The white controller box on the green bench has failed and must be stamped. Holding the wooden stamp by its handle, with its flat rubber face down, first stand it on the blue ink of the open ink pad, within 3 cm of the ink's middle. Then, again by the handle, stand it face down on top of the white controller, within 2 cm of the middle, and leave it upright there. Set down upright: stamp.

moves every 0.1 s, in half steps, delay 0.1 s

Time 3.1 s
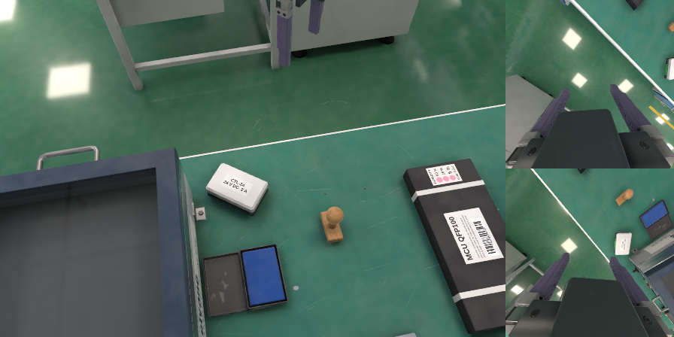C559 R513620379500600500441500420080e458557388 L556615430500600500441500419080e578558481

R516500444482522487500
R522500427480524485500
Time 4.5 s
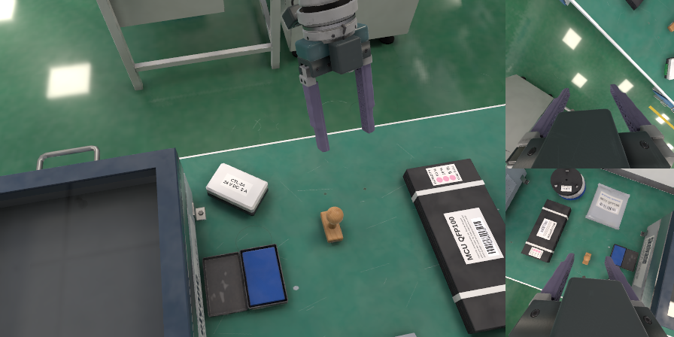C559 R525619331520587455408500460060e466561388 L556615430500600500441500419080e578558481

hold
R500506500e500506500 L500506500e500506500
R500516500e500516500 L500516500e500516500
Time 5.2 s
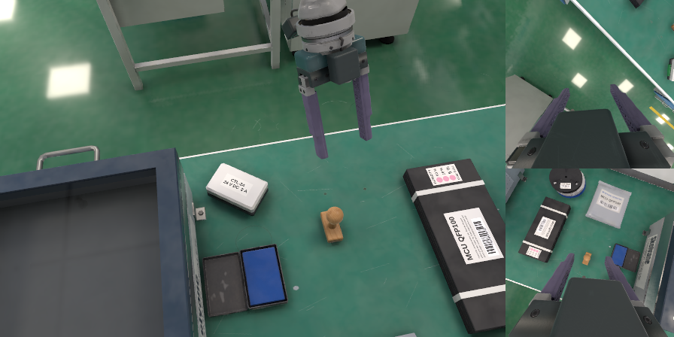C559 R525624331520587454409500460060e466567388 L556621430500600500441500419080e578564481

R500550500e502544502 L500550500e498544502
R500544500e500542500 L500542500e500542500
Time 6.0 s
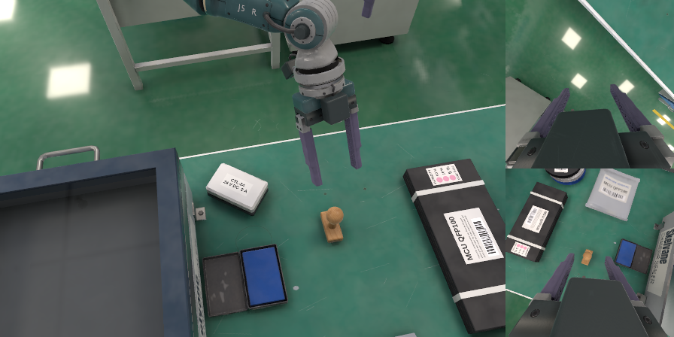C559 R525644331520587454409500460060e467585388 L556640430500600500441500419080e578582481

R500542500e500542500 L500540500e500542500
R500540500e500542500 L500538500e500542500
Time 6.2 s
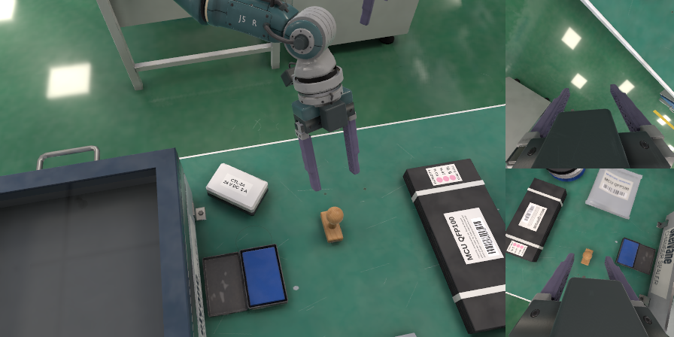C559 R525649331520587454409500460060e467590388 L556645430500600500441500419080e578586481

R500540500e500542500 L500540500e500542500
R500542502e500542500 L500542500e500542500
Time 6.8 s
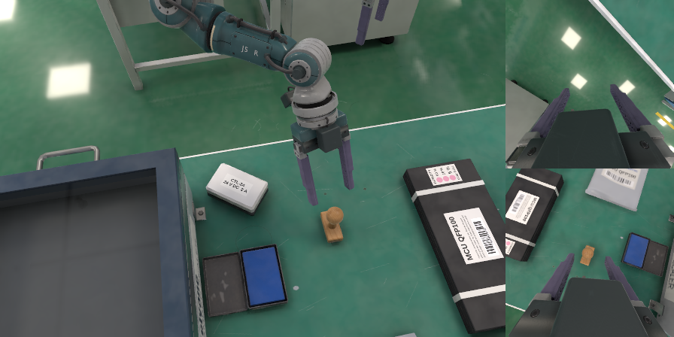C559 R525662331520587454409500460060e467603388 L556658430500600500441500419080e577600481

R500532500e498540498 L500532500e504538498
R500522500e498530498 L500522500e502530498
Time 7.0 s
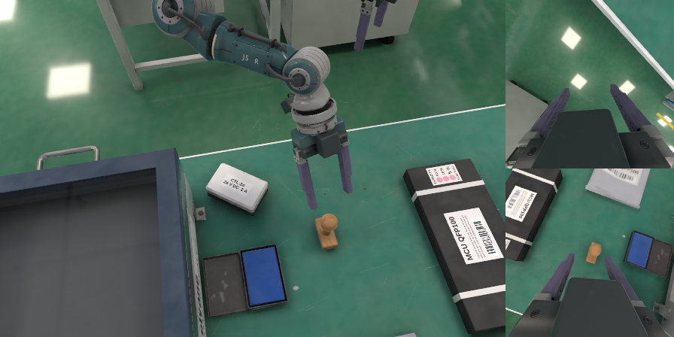C559 R525666332520587454409500460060e466607388 L556662430500600500441500419080e578604481

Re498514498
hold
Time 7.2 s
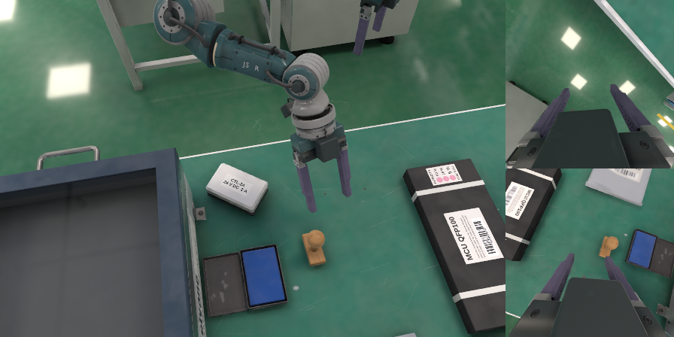C559 R525668332520587454409500460060e466611388 L556665430500600500441500419080e578607481

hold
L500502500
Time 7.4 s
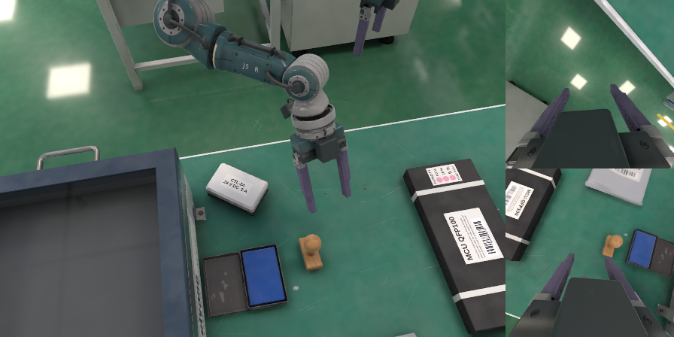C559 R525668331520587454409500460060e466611388 L556665430500600500441500419080e578608481

hold
R500502498
R483498482
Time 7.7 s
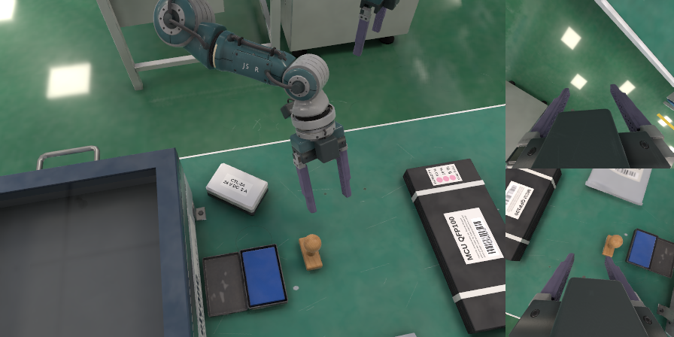C559 R525668332520587454409500460060e466611388 L556665430500600500441500419080e578608481

R465494463
R452502445
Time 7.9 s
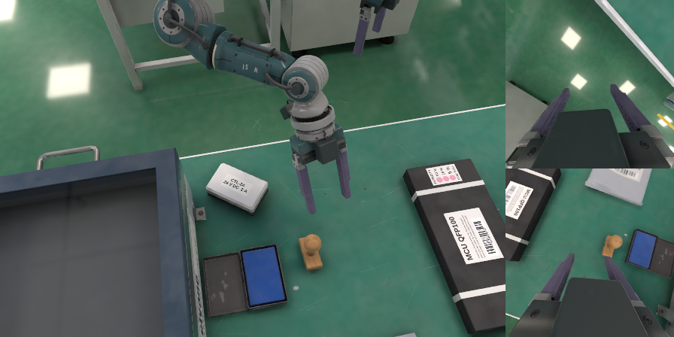C559 R524668330520587454409500460060e465611387 L556665430500600500441500419080e578608481

R456516435
R474538437
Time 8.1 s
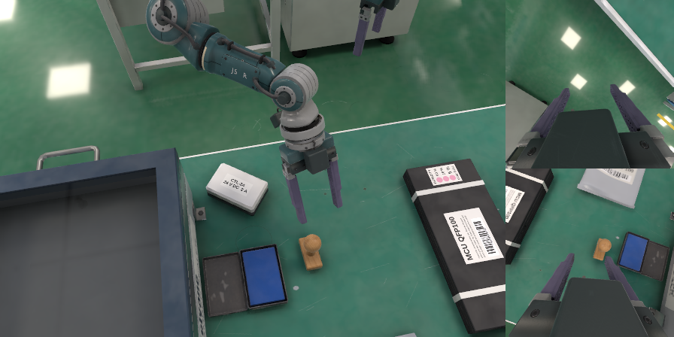C559 R519668325520587455409500459060e464608386 L556665430500600500441500419080e578608481

R494558446
R507554466
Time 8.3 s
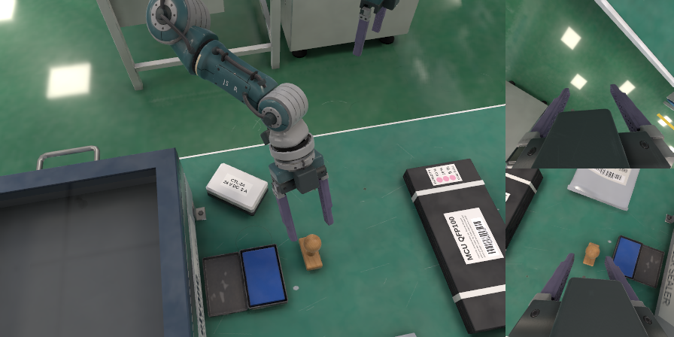C559 R516672318520587455409500460060e466608384 L556665430500600500441500419080e578608481

R507534482
R504514492
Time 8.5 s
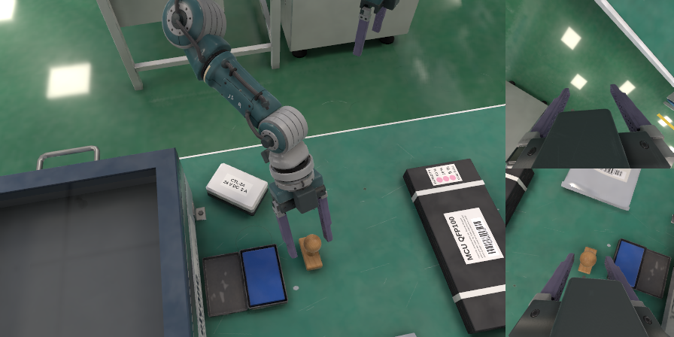C559 R516678313520587455409500460060e472608383 L556665430500600500441500419080e578608481

R502506498
hold
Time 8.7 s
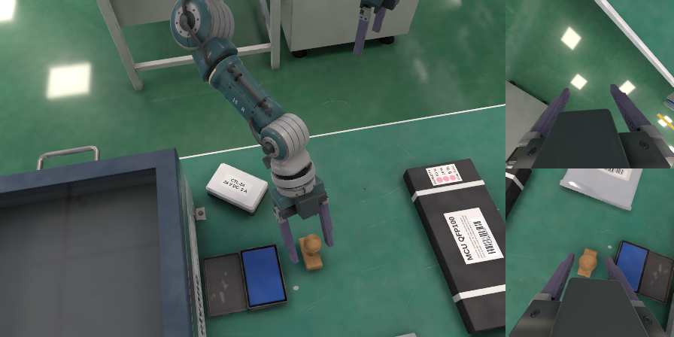C559 R516680312520587455409500460060e474609382 L556665430500600500441500419080e578608481

hold
R500500500500500500460
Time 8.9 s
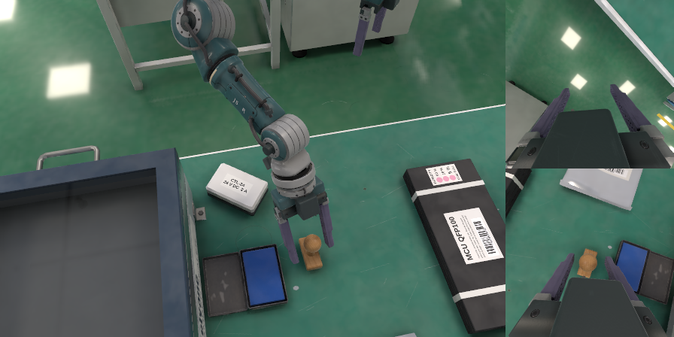C559 R517680312520587454409500460060e474609382 L556665430500600500441500419080e578608481

R500500500500500500460
R500500500500500500460
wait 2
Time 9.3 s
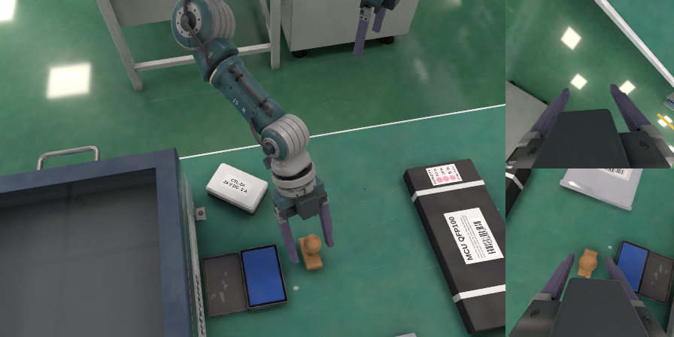C559 R517680312520587454409500460060e474609382 L556665430500600500441500419080e578608481

R500500500500500500460
R500500500500500500460
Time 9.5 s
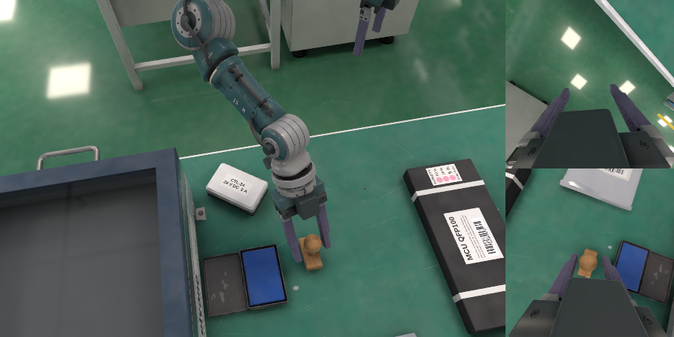C559 R517680312520587454409500459043e474609382 L556665430500600500441500419080e578608481

R500500500500500500466
hold
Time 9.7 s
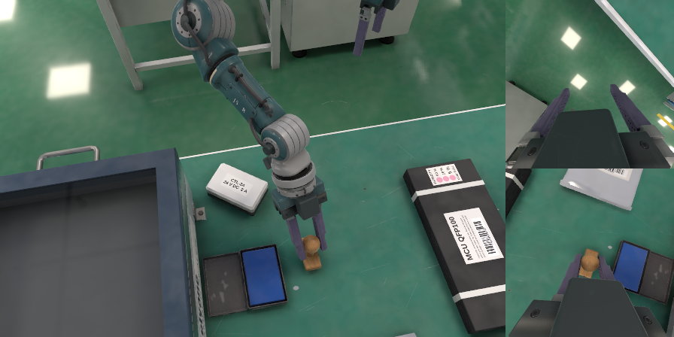C559 R517680312520587454409500459031e474609382 L556665430500600500441500419080e578608481

hold
R500498500
R498486500500502500500
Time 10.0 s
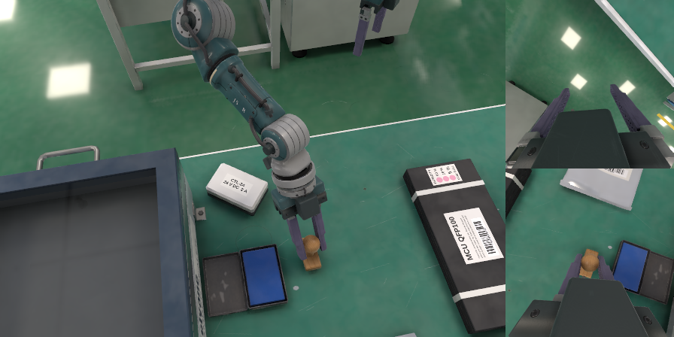C559 R517680312520587454409500459029e474609382 L556665430500600500441500419080e578608481

R494470496
R474456487500504500500
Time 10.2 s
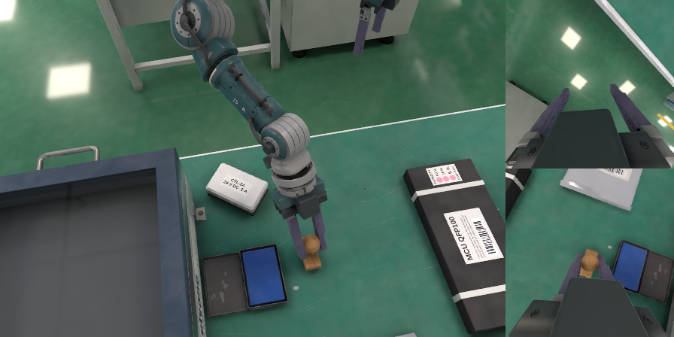C559 R517679312520587454408500460029e474609382 L556665430500600500441500419080e578608481

R449450475500506500500
R429464466500508500500
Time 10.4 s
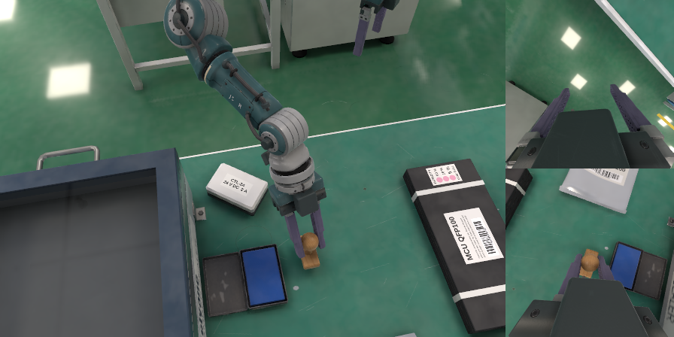C559 R514674311519587454408500461029e470607382 L556665430500600500441500419080e578608481

R421484460500508500500
R429500466500508500500
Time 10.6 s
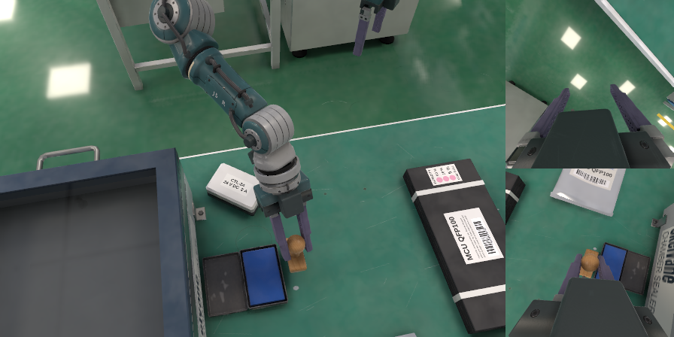C559 R507670308518587454407500464029e466604380 L556665430500600500441500419080e578608481

R445506474498506500500
R466510483500504502500
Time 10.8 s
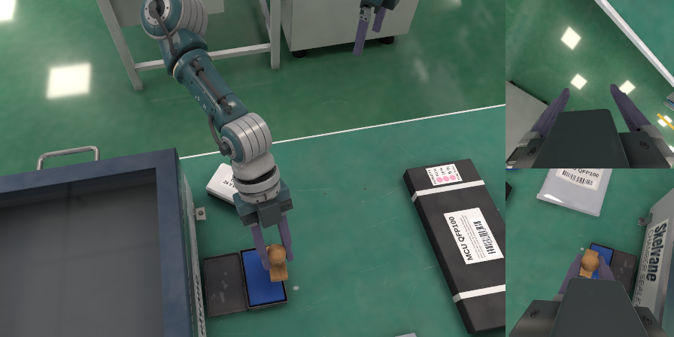C559 R499670304517587453406500466029e464602380 L556665430500600500441500419080e578608481

R480508489
R494504494500502500500
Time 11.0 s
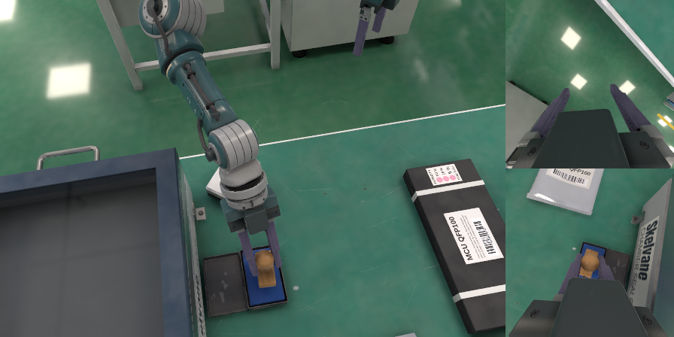C559 R495671302516587453405500468029e464602379 L556665430500600500441500419080e578608481

hold
hold
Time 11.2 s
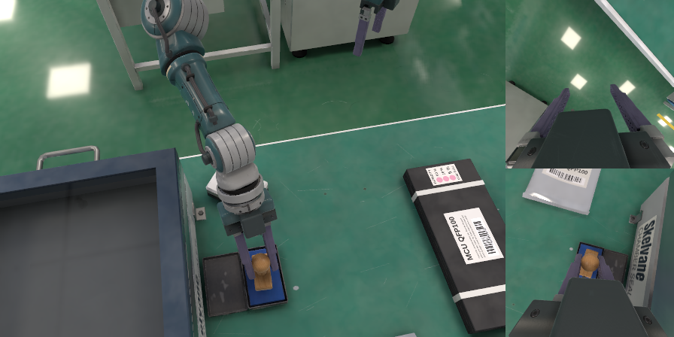C559 R494671302516587453405500468029e465602379 L556665430500600500441500419080e578608481

R500500500
hold
R500512502
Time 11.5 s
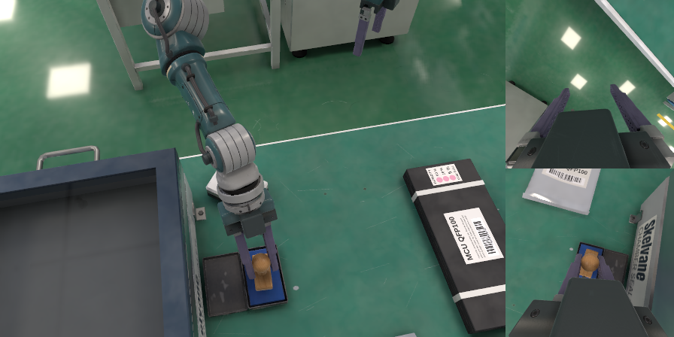C559 R494671302516587453405500468029e465602379 L556665430500600500441500419080e578608481

R500524502
R500526502
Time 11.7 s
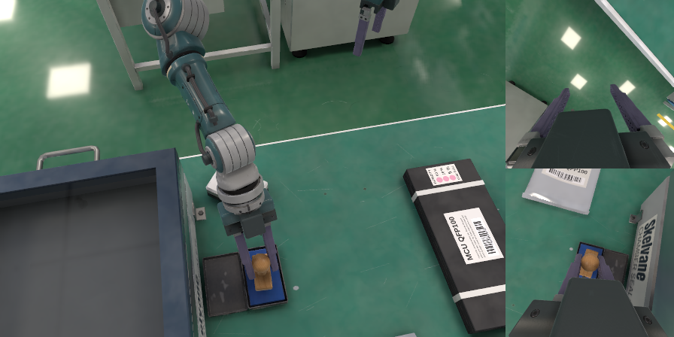C559 R494672302516587453405500468029e465602379 L556665430500600500441500419080e578608481

R500520502
R500510500
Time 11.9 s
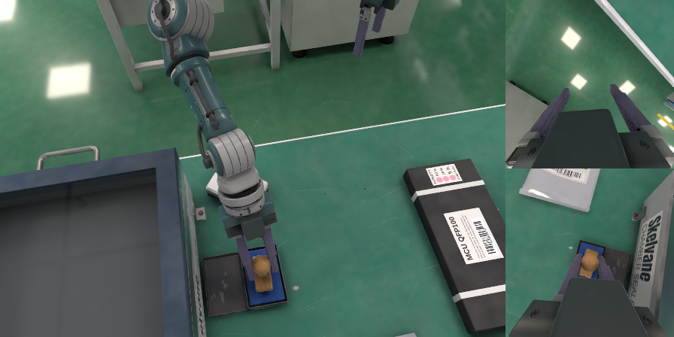C559 R494675302516587453405500468029e467603379 L556665430500600500441500419080e578608481

R500504500
hold
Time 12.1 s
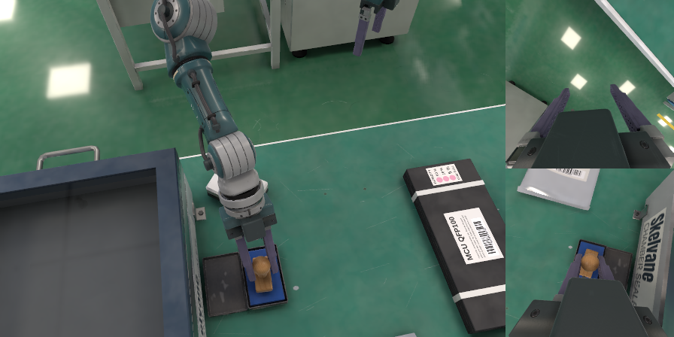C559 R494676302516587453405500468029e468603379 L556665430500600500441500419080e578608481

hold
R498502500500500500527
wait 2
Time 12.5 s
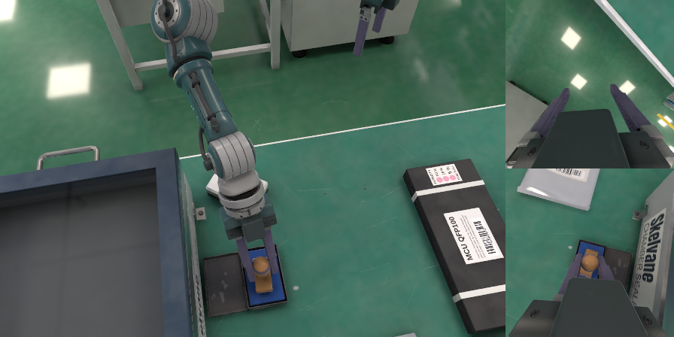C559 R494676302516587453405500468029e468603379 L556665430500600500441500419080e578608481

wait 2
R500502502
hold
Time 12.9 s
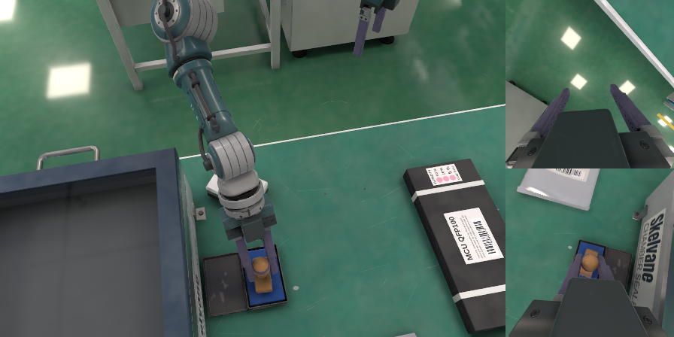C559 R494676302516587453405500468029e468603379 L556665430500600500441500419080e578608481

hold
hold
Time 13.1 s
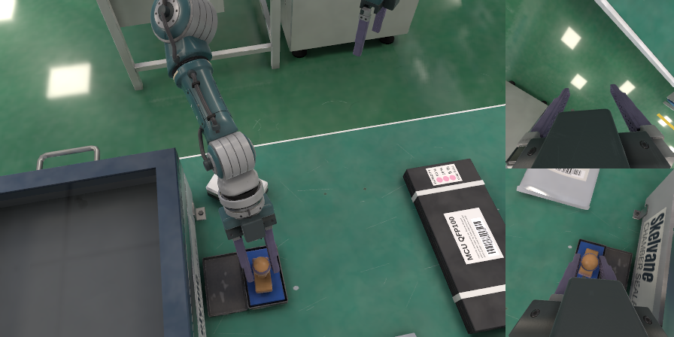C559 R494677302516587453405500468040e468604379 L556665430500600500441500419080e578608481

hold
hold
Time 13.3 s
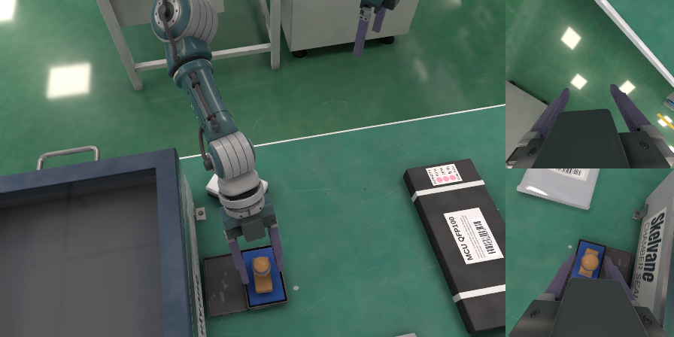C559 R494677302516587453405500468056e468604379 L556665430500600500441500419080e578608481

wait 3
R500500500500500500460
R500500500500500500460
R500500500500500500460
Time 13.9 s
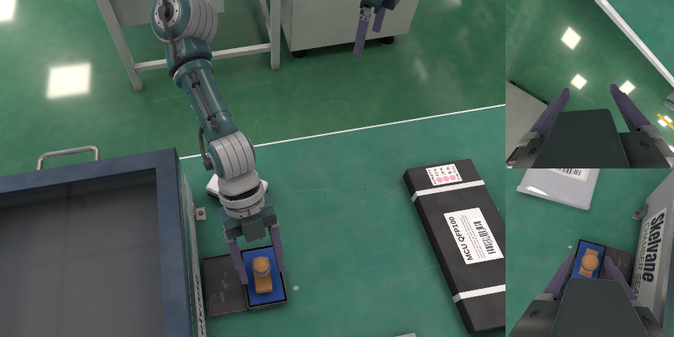C559 R494677302516587453405500468056e468604379 L556665430500600500441500419080e578608481

hold
R500500500500500500460
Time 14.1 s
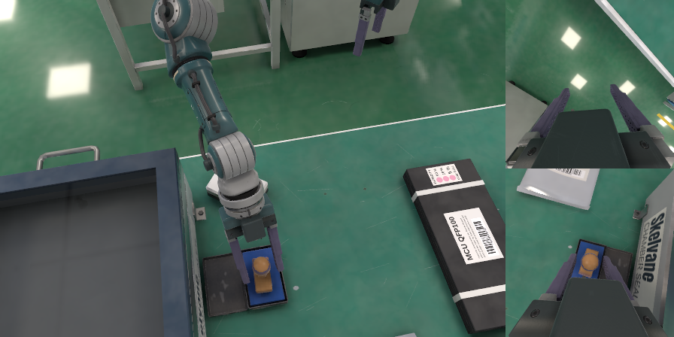C559 R494677302516587453405500468047e468604379 L556665430500600500441500419080e578608481

R500500500500500500460
R500500500500500500467
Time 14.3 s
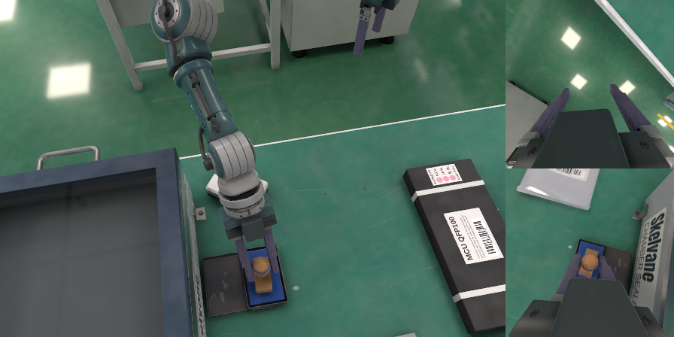C559 R494677302516587453405500468031e468604379 L556665430500600500441500419080e578608481

hold
R500494500
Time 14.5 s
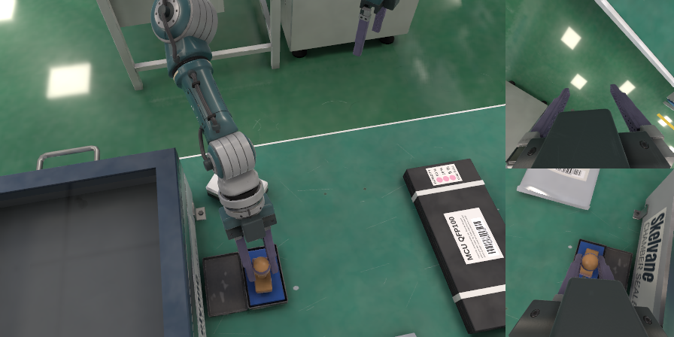C559 R494677302516587453405500468030e468604379 L556665430500600500441500419080e578608481

R498478504
R492462516500502500500
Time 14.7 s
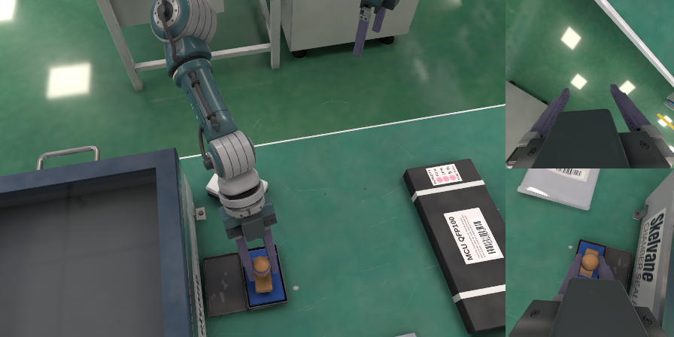C559 R494676302516587453405500468029e468603379 L556665430500600500441500419080e578608481

R487454538
R484452560500504500500
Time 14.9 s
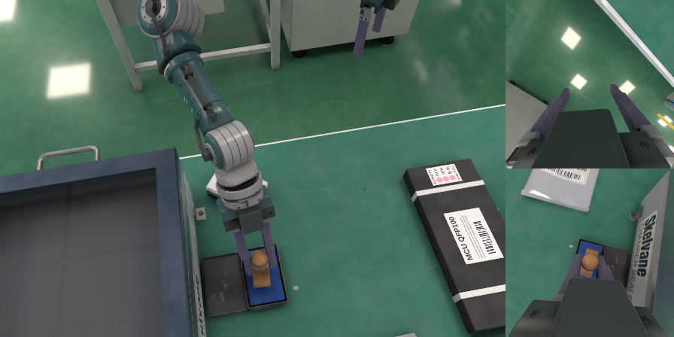C559 R493671305515587452405500469029e463602380 L556665430500600500441500419080e578608481

R480464579
R476476587502504500500
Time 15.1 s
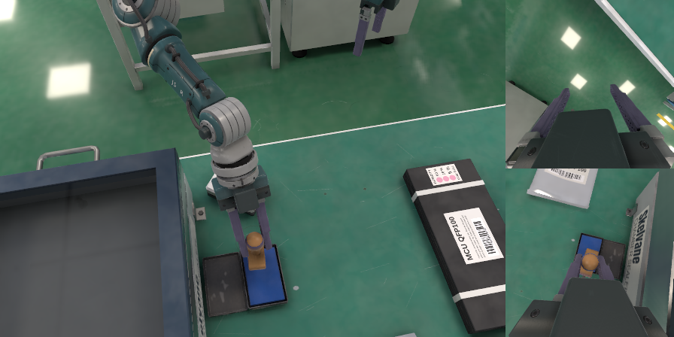C559 R491666312514586452404500471029e454600383 L556665430500600500441500419080e578608481

R475488591502504500500
R473494593500504500500
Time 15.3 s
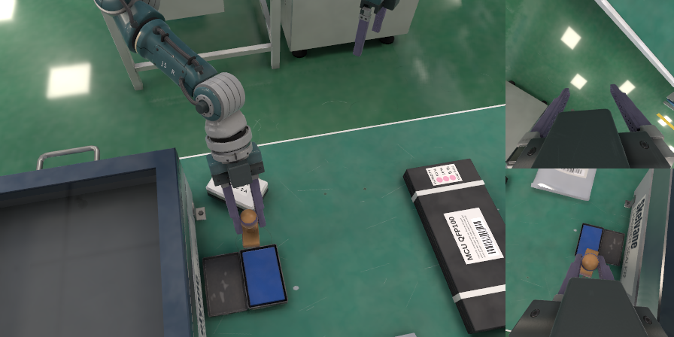C559 R489664321514587452404500472029e446598388 L556665430500600500441500419080e578608481

R473502593500504500500
R472508589500506500500
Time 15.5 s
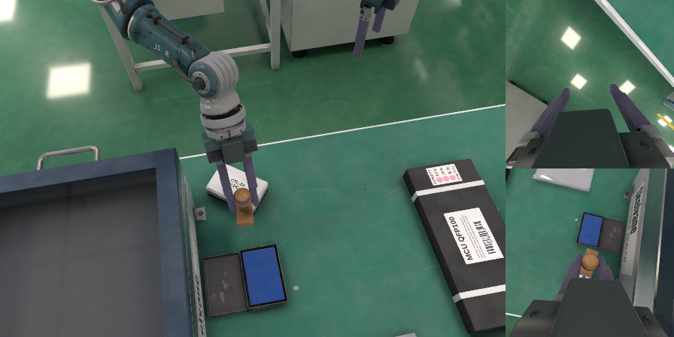C559 R486663331513586452404500473029e441598395 L556665430500600500441500419080e578608481

R476512573500506500500
R483512552
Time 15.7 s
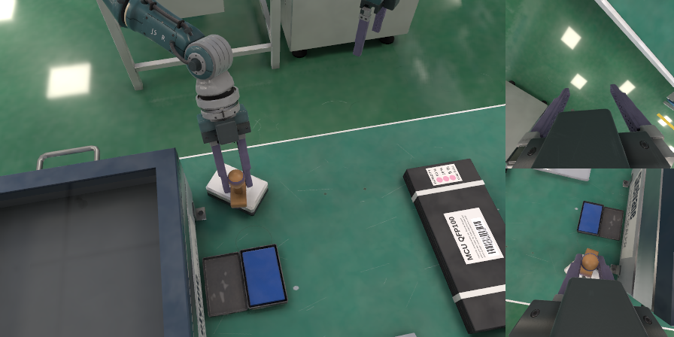C559 R483664340512586451403500475029e437599404 L556665430500600500441500419080e578608481

R491510532
R497508518
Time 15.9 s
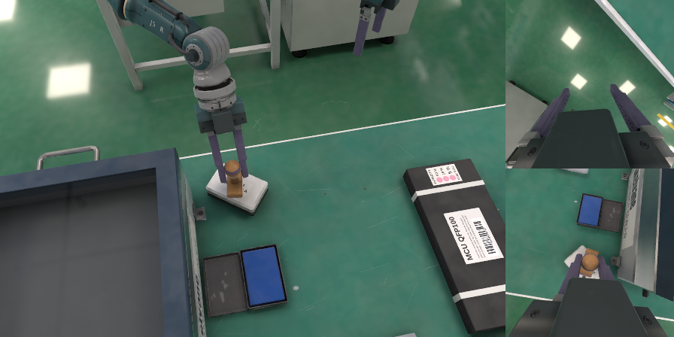C559 R482666345512586451403500476029e435599409 L556665430500600500441500419080e578608481

R498504508502502500500
hold
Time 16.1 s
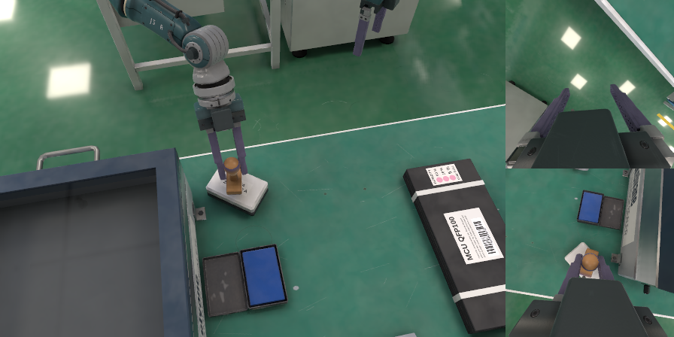C559 R482666347512586451403500476029e435599411 L556665430500600500441500419080e578608481

R500500500500500500500
hold
hold
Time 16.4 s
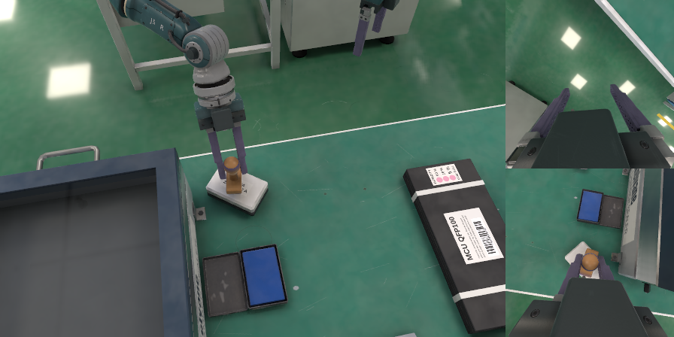C559 R482666347512587452403500476029e435599411 L556665430500600500441500419080e578608481

R500514500
R500526498
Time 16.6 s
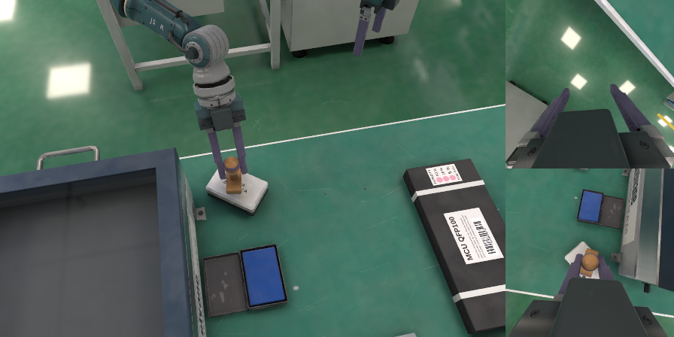C559 R482666347512587451403500476029e435599411 L556665430500600500441500419080e578608481

R500526500
R500518500
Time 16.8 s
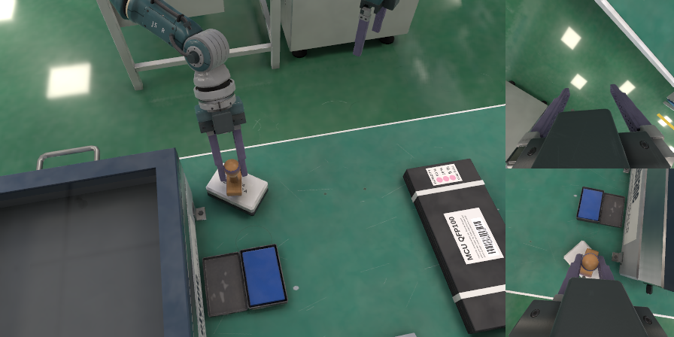C559 R482669347512587452403500476029e436601412 L556665430500600500441500419080e578608481

R500510500
R500504500
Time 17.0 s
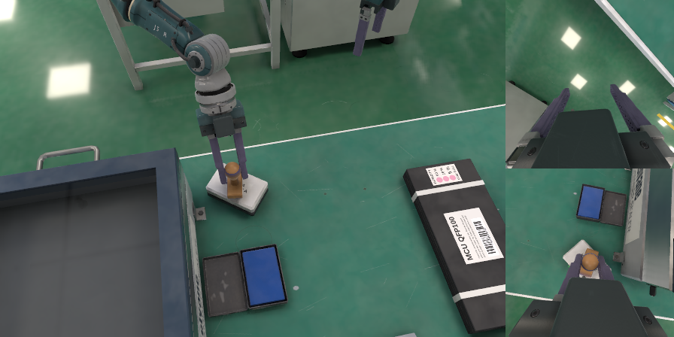C559 R482671347512587451403500476029e436602412 L556665430500600500441500419080e578608481

hold
hold
R500504502500500500531
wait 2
